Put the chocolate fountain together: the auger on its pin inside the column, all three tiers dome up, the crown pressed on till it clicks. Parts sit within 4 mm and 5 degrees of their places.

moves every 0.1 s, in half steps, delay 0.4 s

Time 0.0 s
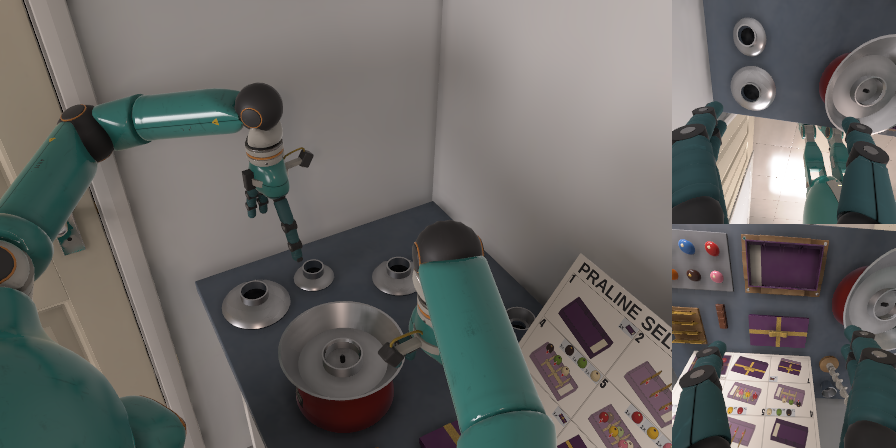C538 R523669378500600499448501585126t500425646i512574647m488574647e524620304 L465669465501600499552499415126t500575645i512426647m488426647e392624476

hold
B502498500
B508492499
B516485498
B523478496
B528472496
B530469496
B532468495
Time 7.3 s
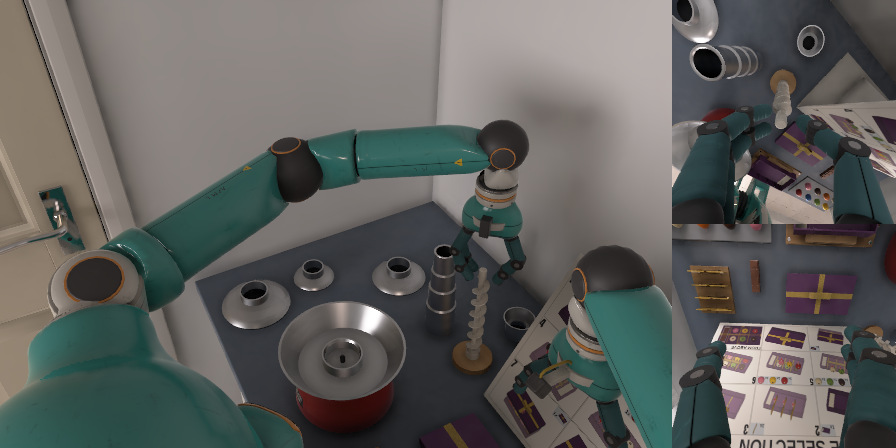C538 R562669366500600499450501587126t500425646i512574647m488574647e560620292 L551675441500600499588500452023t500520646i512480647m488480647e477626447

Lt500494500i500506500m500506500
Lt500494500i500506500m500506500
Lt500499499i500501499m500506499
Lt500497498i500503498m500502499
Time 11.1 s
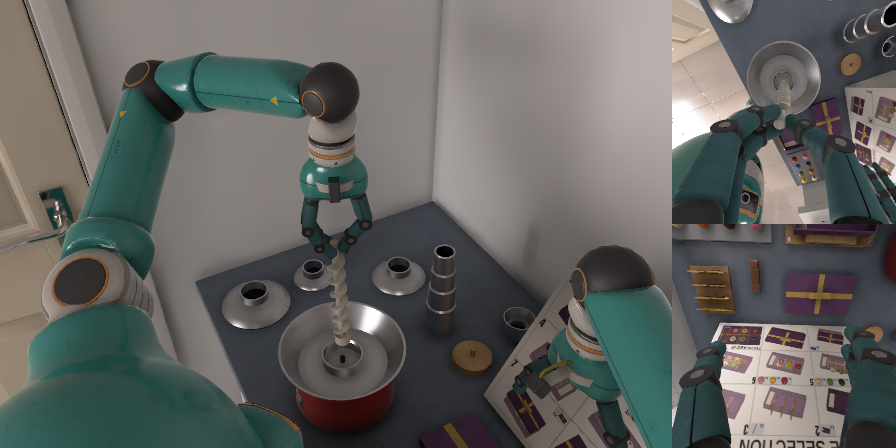C538 R562669366500600499450501587126t500425646i512574647m488574647e560620292 L493645425499600499600501502002t500509646i512489647m488492646e429601462

L502528499
L502528499
L500526500
L500524500
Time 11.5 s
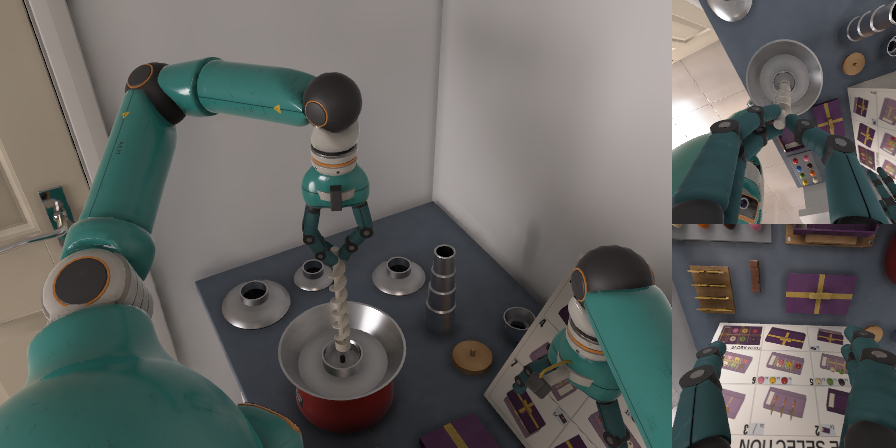C538 R562669366500600499450501587126t500425646i512574647m488574647e560620292 L493649425498600498600502502002t500509646i512489647m488492646e430602462

L500520500
L500514500
L500508500
hold
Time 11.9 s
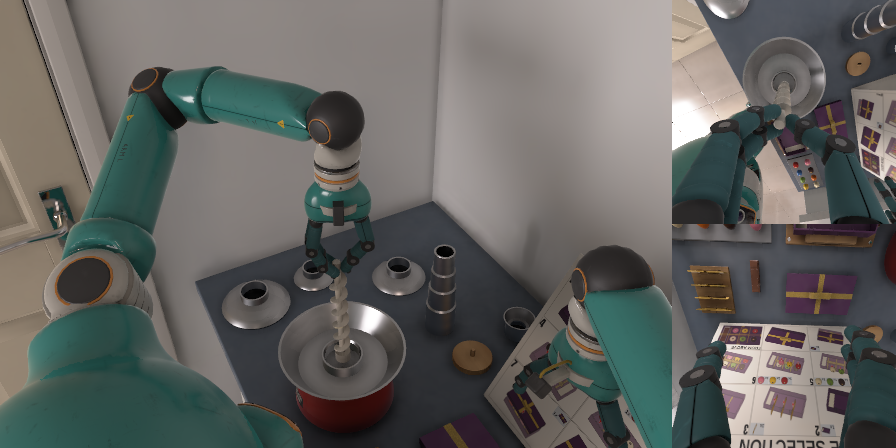C538 R562669366500600499450501587126t500425646i512574647m488574647e560620292 L493655425498600498600502502002t500509646i512489647m488492646e430605463

hold
hold
Lt500497499i500503499m500501500
Lt500499500i500501500m500501500
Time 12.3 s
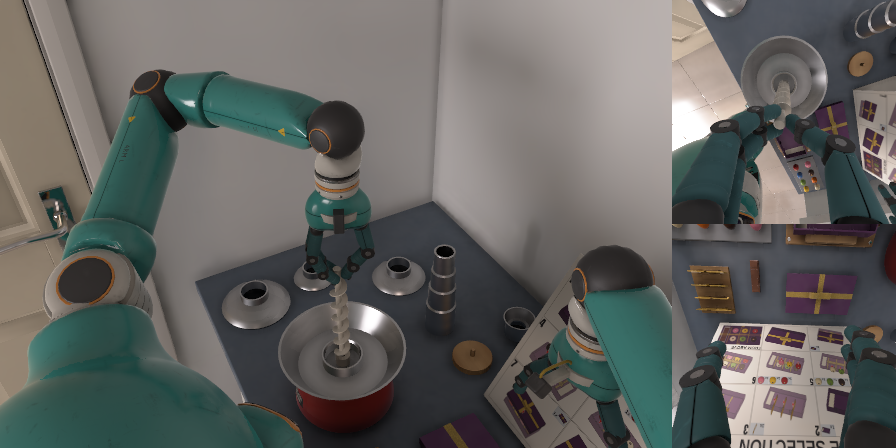C538 R562669366500600499450501587126t500425646i512574647m488574647e560620292 L493657425498600498600502502002t500509646i512489647m488492646e430605464

Lt500502500i500498500m500498500
Lt500503500i500497500m500497500
Lt500504500i500496500m500496500
Lt500508500i500492500m500491500
Lt500515500i500483499m500482500
Lt500514499i500482498m500480499
Li500484498m500482498
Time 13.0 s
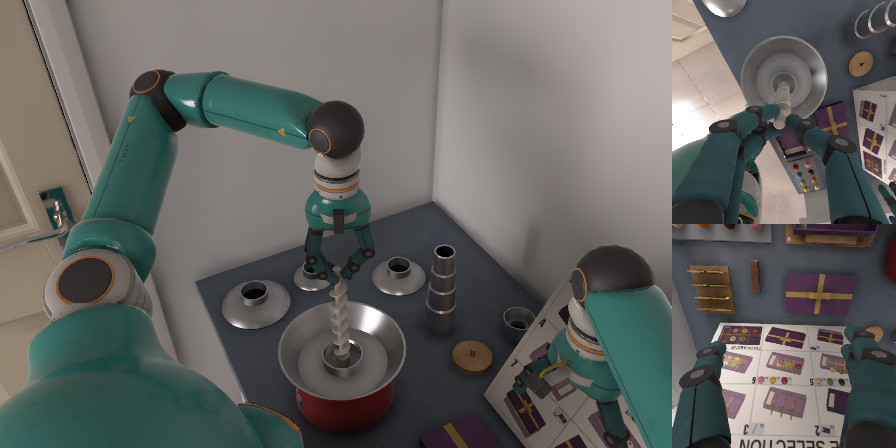C538 R562669366500600499450501587126t500425646i512574647m488574647e560620292 L493657425498600498600502502006t500511646i512486647m488490647e430605464

Li500495499m500493499
Li500503501m500501501
Li500506501m500505501
Li500505501
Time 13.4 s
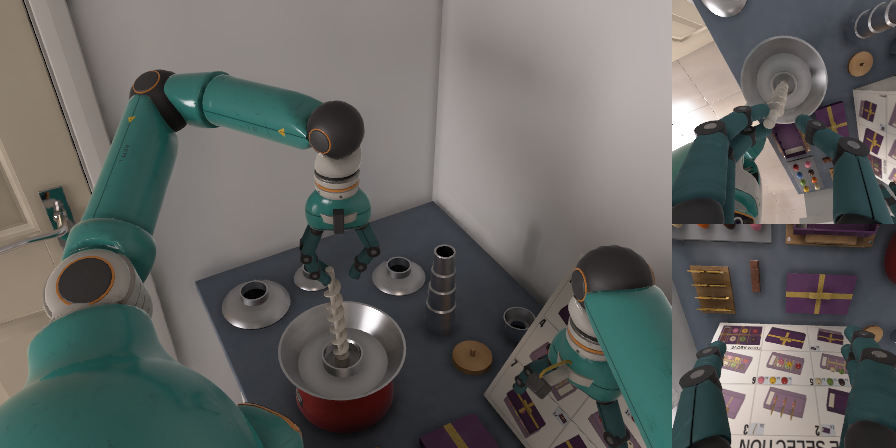C538 R562669366500600499450501587126t500425646i512574647m488574647e560620292 L493657425498600498600502502037t500526646i512471646m488473646e430605464

Li500503500
hold
hold
hold
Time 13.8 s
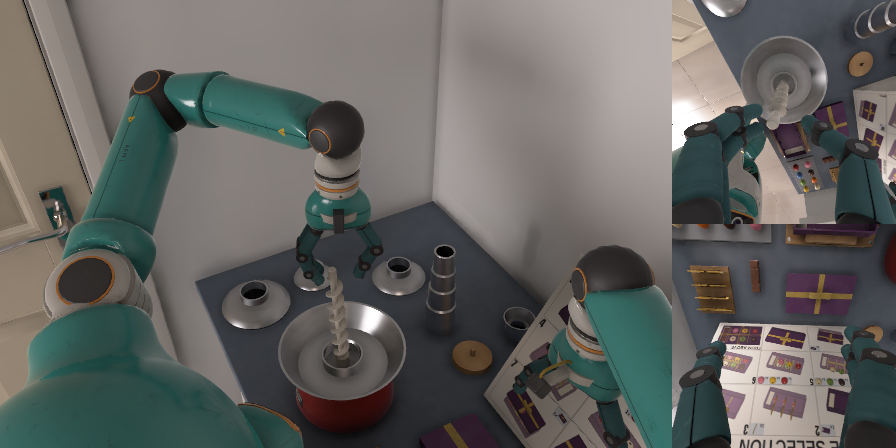C538 R562669366500600499450501587126t500425646i512574647m488574647e560620292 L493657425498600498600502502040t500528645i512471646m488471646e430605464

L500492500t500507500i500494500m500494500
L499480503502498499500t500508500i500493500m500493500
L503466505501498497500
L507458510499496498500
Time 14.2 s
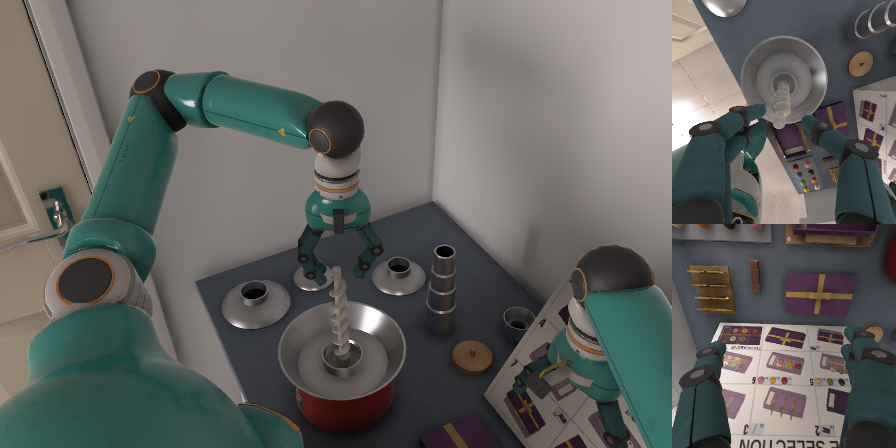C538 R562669366500600499450501587126t500425646i512574647m488574647e560620292 L493657425498600498600502502039t500528645i512472646m488472646e430605464

L521468523495492498500
L536488536490486498500
L554514549486482498500e515514504
L567534558482478496500e524520504
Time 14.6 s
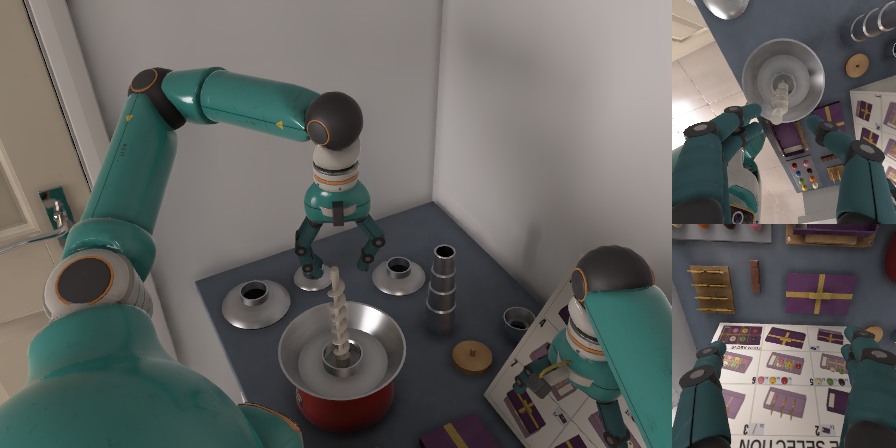C538 R562669366500600499450501587126t500425646i512574647m488574647e560620292 L494652426499600499600501503052t500535645i512466646m488466646e429603463

L571544561482476496500e527524504
L572546562481476494500
L572548562481476494500
L572546562482476491500
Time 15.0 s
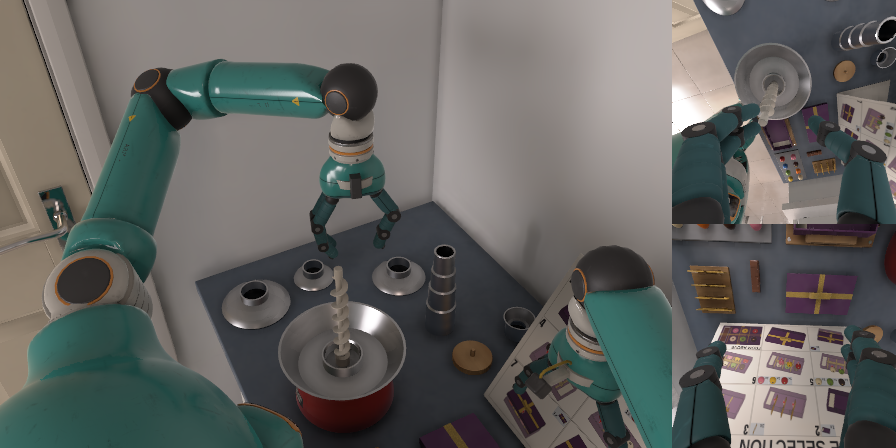C538 R562669366500600499450501587126t500425646i512574647m488574647e560620292 L503651434501599490599500514053t500536645i512466646m488466646e433606463

L571546561482476491500
L571546561482476491500
L565542554484478490500
L555536546488482490500
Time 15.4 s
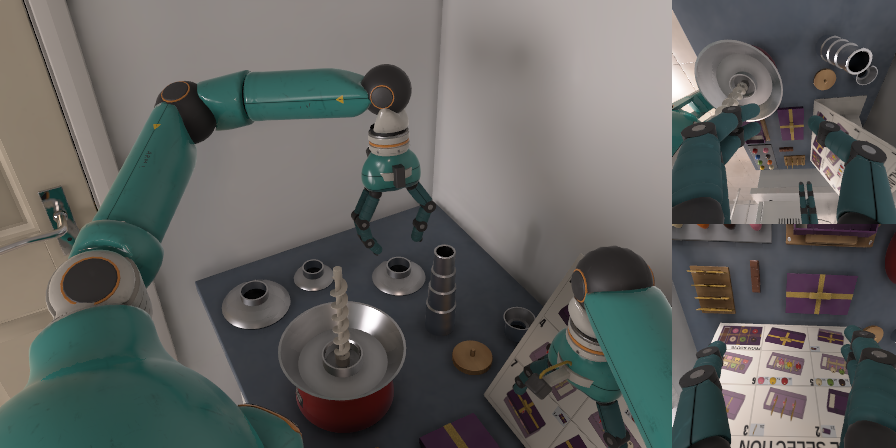C538 R562669366500600499450501587126t500425646i512574647m488574647e560620292 L519661447508597476595501532053t500536645i512466646m488466646e441613464

L539526534492486493500
L523516520496492496500
L511506508498496496500
L504502503
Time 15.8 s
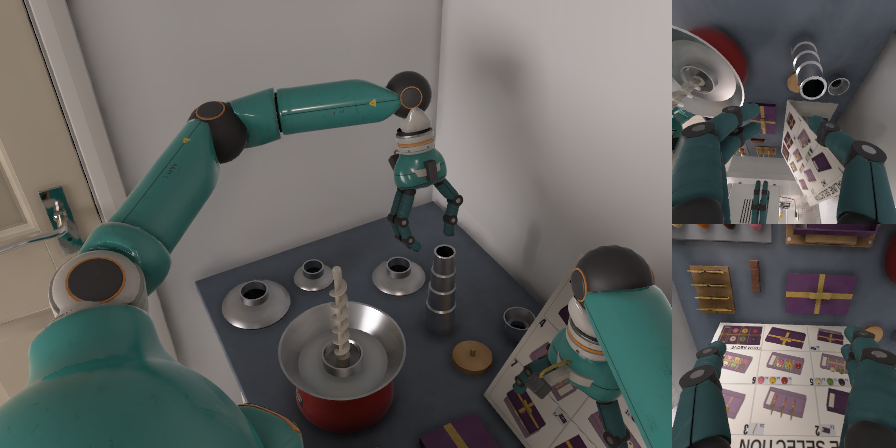C538 R562669366500600499450501587126t500425646i512574647m488574647e560620292 L534670459518592466588500547053t500536645i512466646m488466646e451621462

hold
hold
L500504500
L500510500
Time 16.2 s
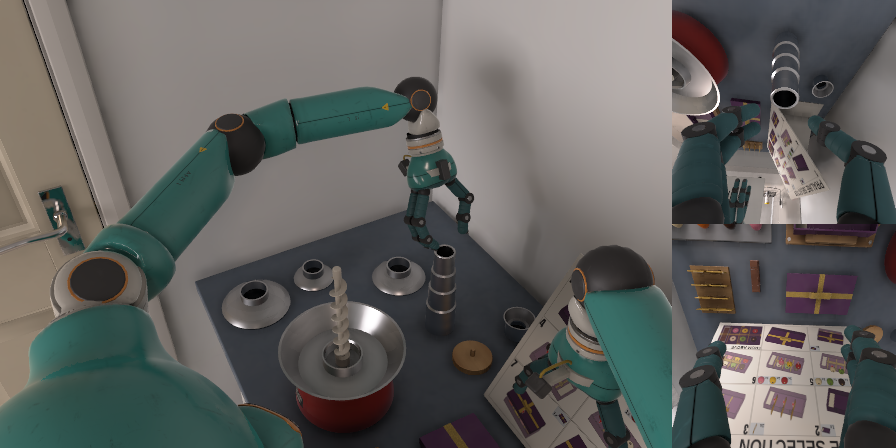C538 R562669366500600499450501587126t500425646i512574647m488574647e560620292 L538673463523590464585499552053t500536645i512466646m488466646e454624461

L500520500
L499530498
L499536498
L498540501
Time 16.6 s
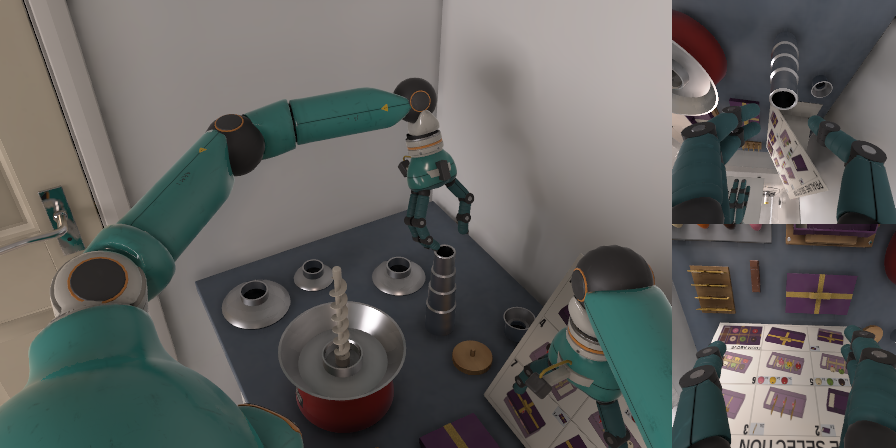C538 R562669366500600499450501587126t500425646i512574647m488574647e560620292 L538674463523590464585499552053t500536645i512466646m488466646e454624462

L498540501
L500532500
L500522500
L498514501
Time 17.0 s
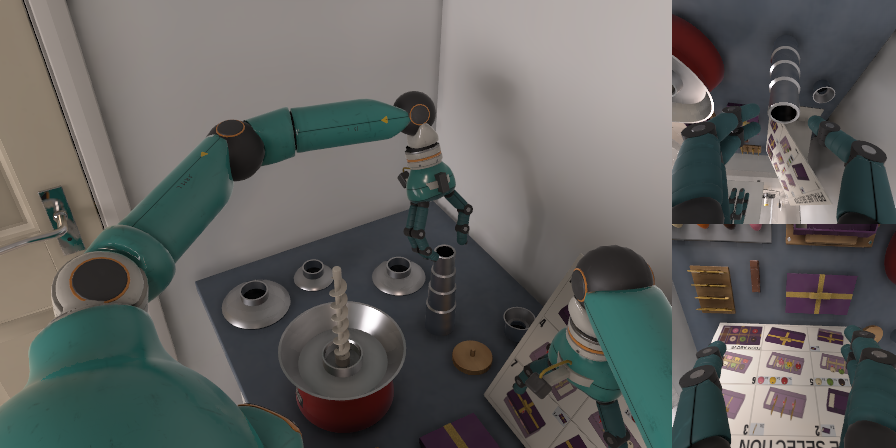C538 R562669366500600499450501587126t500425646i512574647m488574647e560620292 L538681463523590464585499552053t500536645i512466646m488466646e453627462

hold
hold
hold
Lt500492500i500508500m500508500
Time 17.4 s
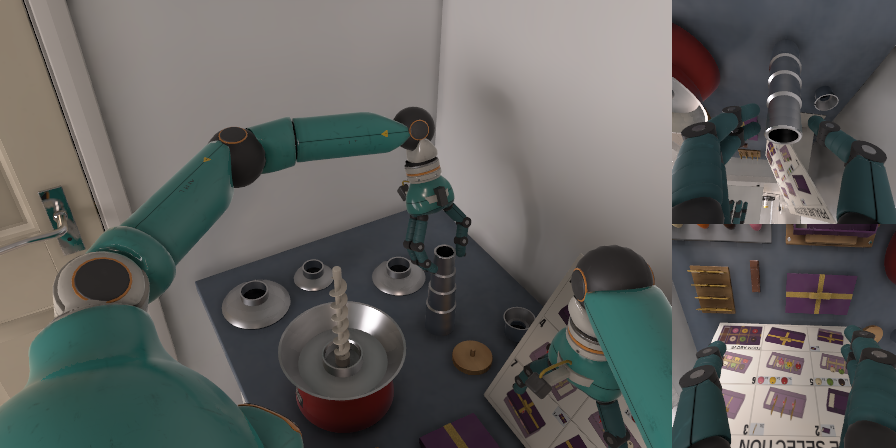C538 R562669366500600499450501587126t500425646i512574647m488574647e560620292 L538687463523590464585499552053t500536645i512466646m488466646e453630462

Lt500488500i500512500m500512500
Lt500488500i500512500m500512500
Lt500498500i500502500m500501500
Lt500492497i500506498m500505498
Lt500482493i500513496m500512496
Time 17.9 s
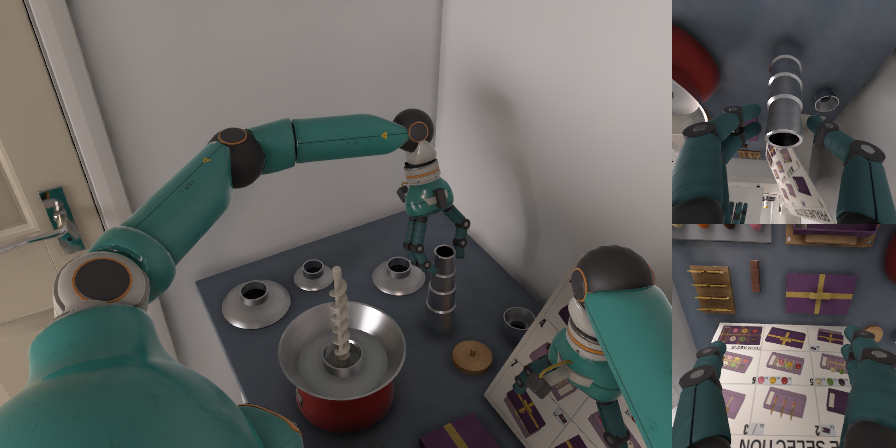C538 R562669366500600499450501587126t500425646i512574647m488574647e560620292 L538687463523590464585499552042t500530645i512471646m488471646e453630462

Lt500476490i500518494m500518494
hold
Lt500477491i500520493m500518494
L502500499
hold
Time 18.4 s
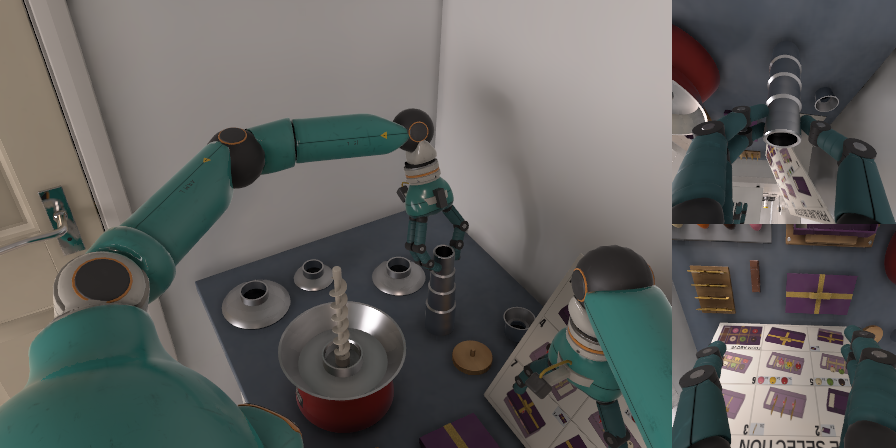C538 R562669366500600499450501587126t500425646i512574647m488574647e560620292 L538687463523590464585499552031t500524644i512476646m488477646e453630462

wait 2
L500492500
L500480500
L500460500
L497444499
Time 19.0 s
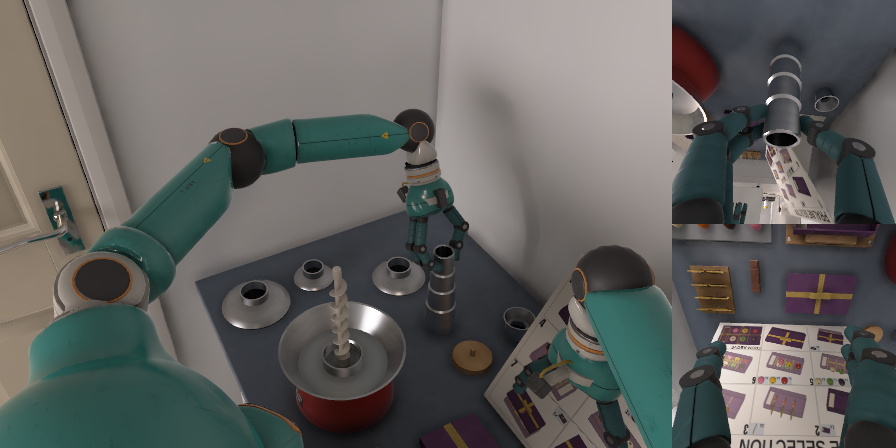C538 R562669366500600499450501587126t500425646i512574647m488574647e560620292 L538687463523590464585499552029t500523644i512476646m488477646e453630462

L493428495
L486418489
L478410484e480452501
L476408479e475450499
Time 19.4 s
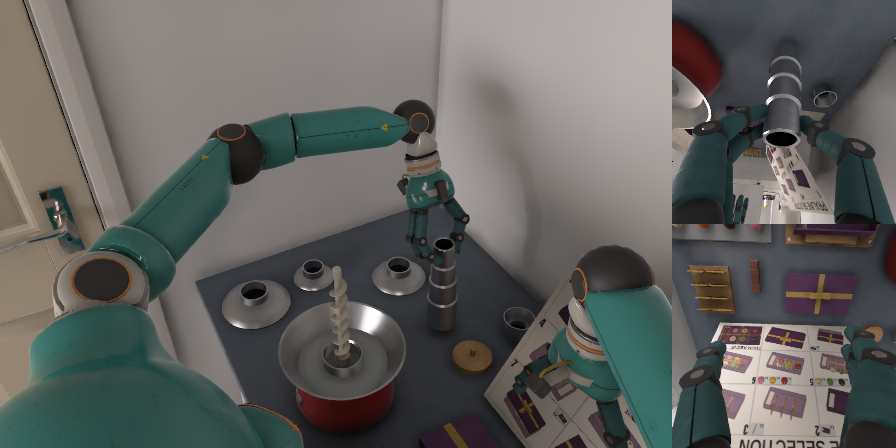C538 R562669366500600499450501587126t500425646i512574647m488574647e560620292 L538679463523590464585499552029t500523644i512476646m488477646e453627462

L472404476
L470406477
L472402476
L472404476
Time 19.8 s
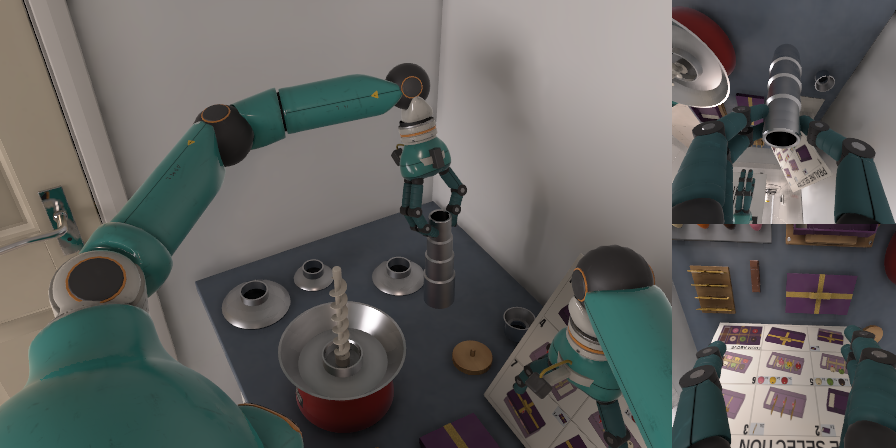C538 R562669366500600500450500587126t500425646i512574647m488574647e560620292 L534660460523590464585499552029t500523644i512476646m488477646e448617462

L472404476
L470404477
L470404477
L472406476
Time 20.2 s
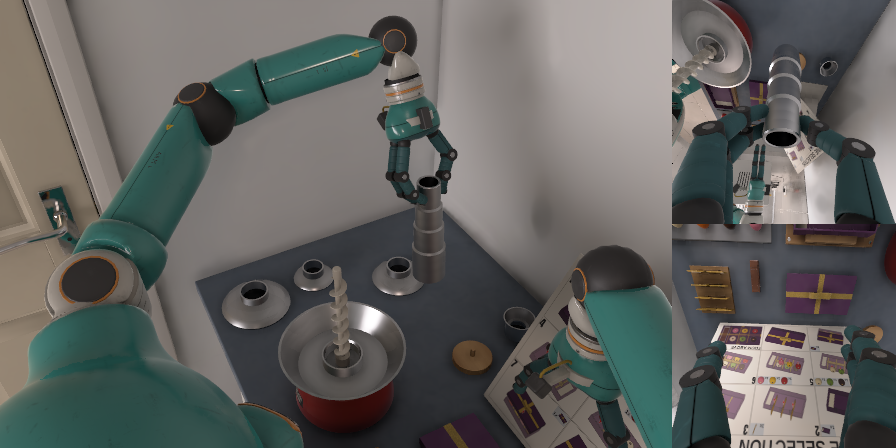C538 R562669366500600499450501587126t500425646i512574647m488574647e560620292 L528639455523590464585499552029t500523644i512476646m488477646e444608462

L468414471
L461426466
L451448460
L440470452e448486504
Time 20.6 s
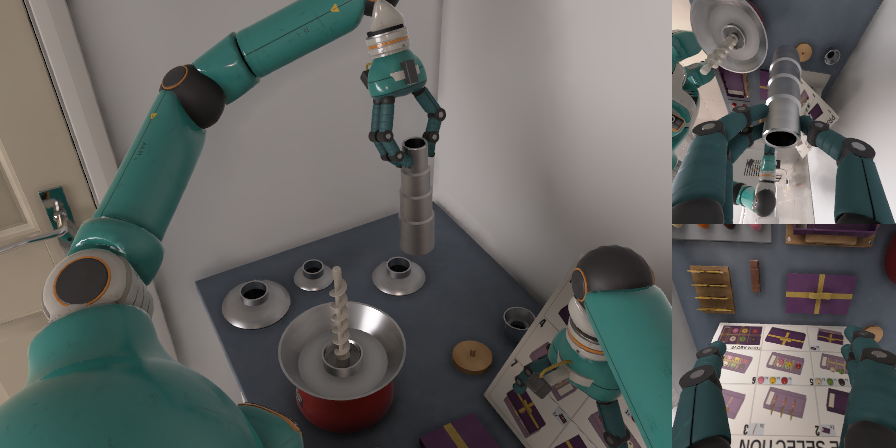C538 R562669366500600499450501587126t500425646i512574647m488574647e560620292 L521619450523590464585499552029t500523644i512476646m488477646e442600459

L429490444e430494508
L424502438
L430504441
L441506449
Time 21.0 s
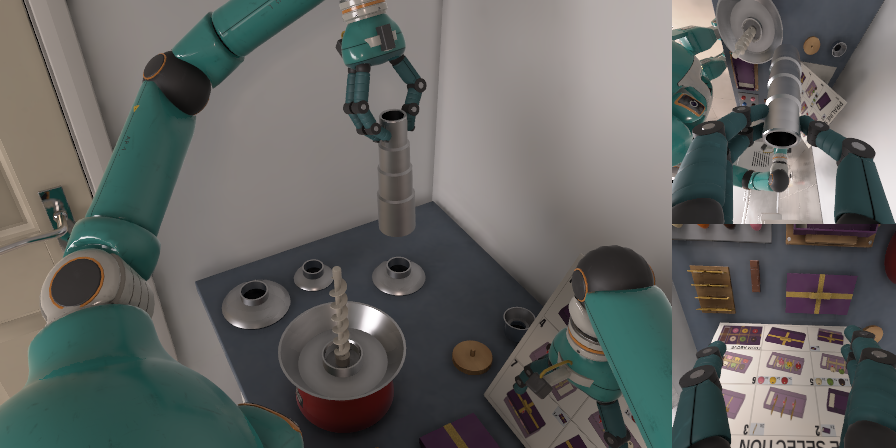C538 R562669366500600499450500587126t500425646i512574647m488574647e560620292 L511607441523590464585499552029t500523644i512476646m488477646e435596459

L458504465
L476502479
L488502490
hold
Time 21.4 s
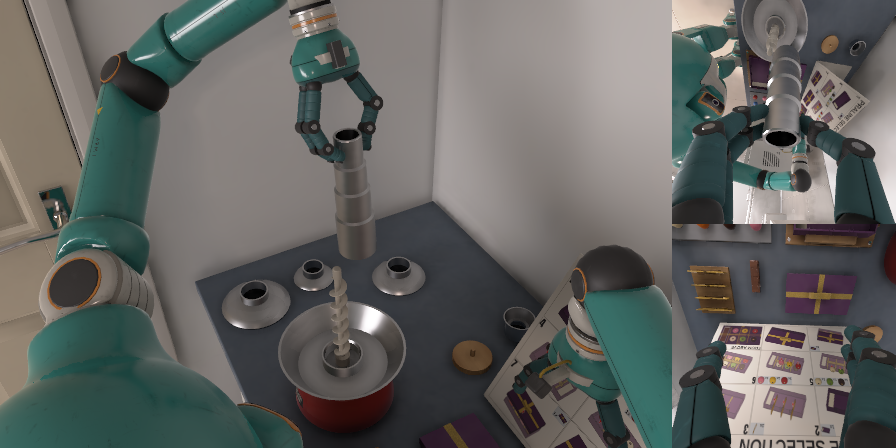C538 R562669366500600499450500587126t500425646i512574647m488574647e560620292 L495608429523590464585499552029t500523644i512476646m488477646e420597460

hold
hold
L502502499
L502510499501500502500
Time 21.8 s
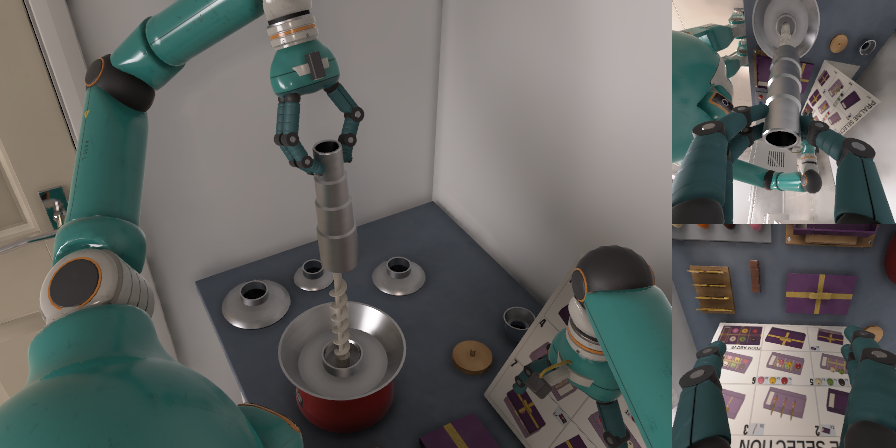C538 R562669366500600499450501587126t500425646i512574647m488574647e560620292 L492609426523590463585499552029t500523644i512476646m488477646e417597461

L502520499502500504500
L502528499503500505500
L502534499
L500540500502500504500t500478492i500520493m500518494
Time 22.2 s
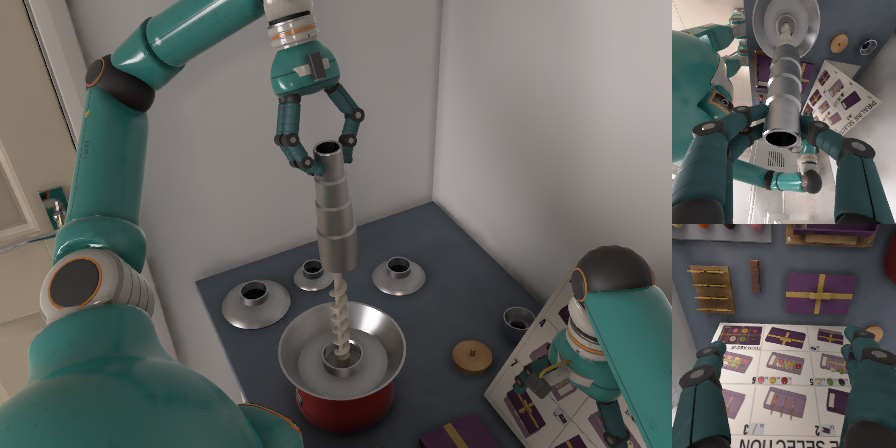C538 R562669366500600499450501587126t500425646i512574647m488574647e560620292 L492610426522590464585500552029t500523644i512476646m488477646e417597461

L500542500
L500544500
L500552500
L500562500
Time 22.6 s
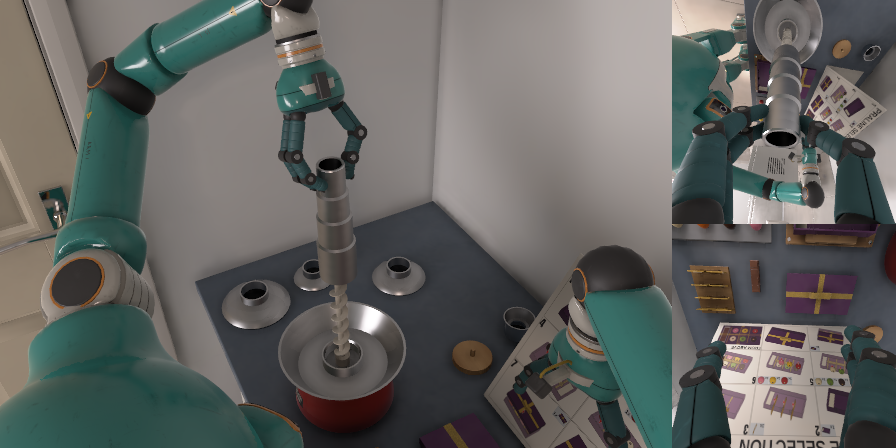C538 R562669366500600499450501587126t500425646i512574647m488574647e560620292 L492617426519592465585502552029t500523644i512476646m488477646e417599461

L500572500e479512502
L498578501
L498578501
L498580501
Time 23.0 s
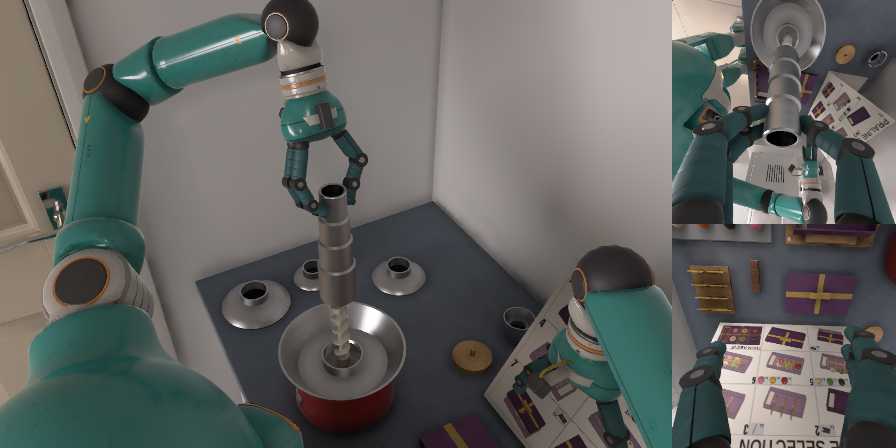C538 R562669366500600499450500587126t500425646i512574647m488574647e560620292 L492629426519592465585502552029t500523644i512476646m488477646e413602462

L500576500
L500568500
L500562500
L500550500
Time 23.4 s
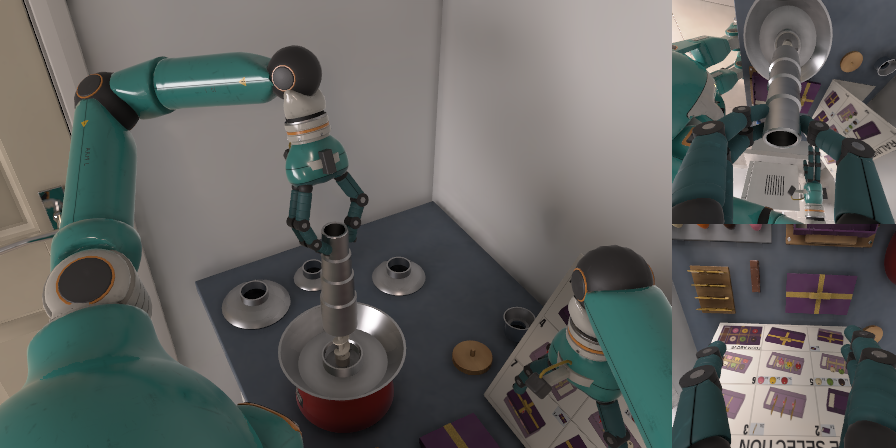C538 R562669366500600499450501587126t500425646i512574647m488574647e560620292 L492647426519592465585502552029t500523645i512476646m488477646e409606463

L500538500
L500528500
L500518500
L500510500
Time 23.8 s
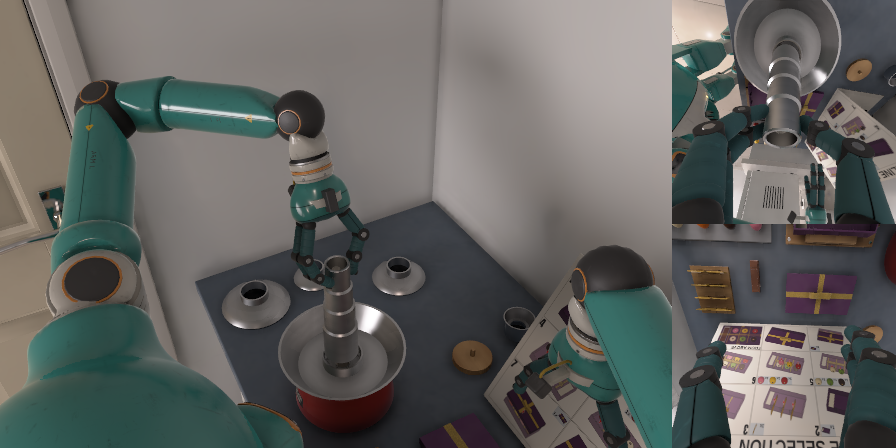C538 R562669366500600499450501587126t500425646i512574647m488574647e560620292 L492661426519592465585502552029t500523645i512476646m488477646e408609464

L500504500
hold
hold
L500500500t500483494i500515495m500514496
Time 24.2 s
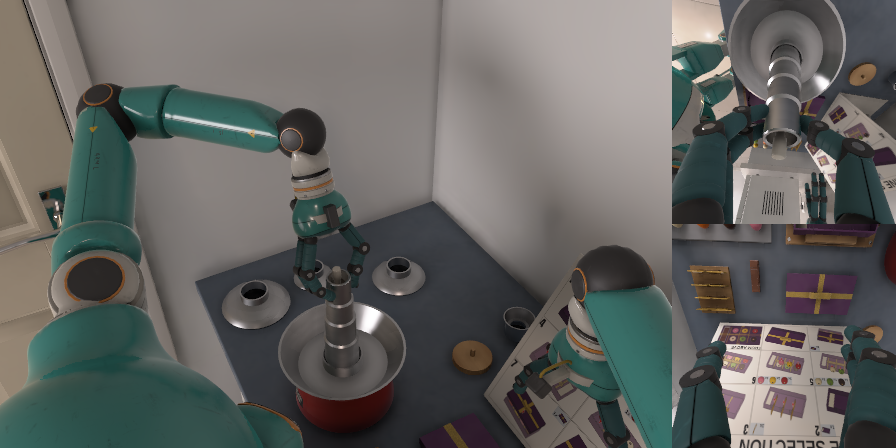C538 R562669366500600499450501587126t500425646i512574647m488574647e560620292 L492665426519592465585502552029t500523645i512476646m488477646e408610464

Lt500494498i500505499m500505499
Lt500501500i500499500m500499500
Lt500502500i500498500m500498500
Lt500503500i500497500m500497500
Lt500504500i500496500m500496500
Lt500506500i500494500m500494500
Li500496500
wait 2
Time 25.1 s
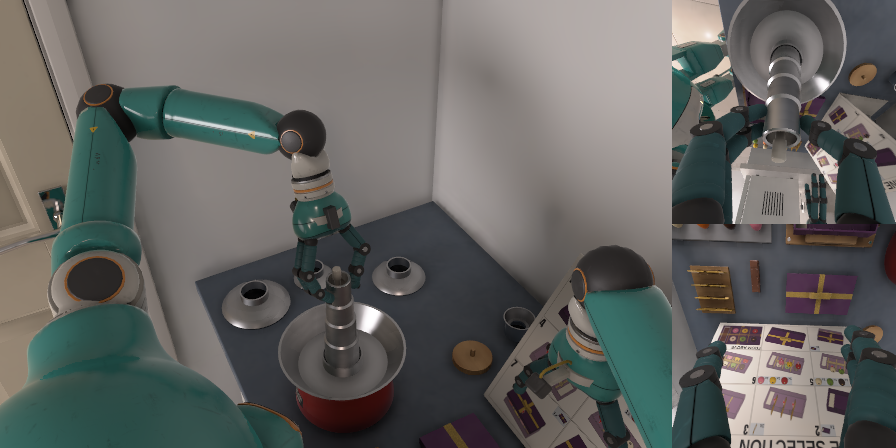C538 R562669366500600499450501587126t500425646i512574647m488574647e560620292 L492666426519592465585502552036t500526645i512473646m488474646e408610464

Lt500501501
hold
hold
L498490501t500509500i500491500m500491500
